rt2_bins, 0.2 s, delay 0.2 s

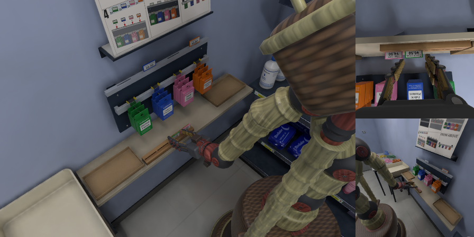R 440 312 66, 81 37 -46, -41 91 1, 64. Base. Camera -162 465 935, 62 -16 -77, -29 -96 -3

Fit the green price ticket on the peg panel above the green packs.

0 128 128 128 128 128 128 131 128 128 128
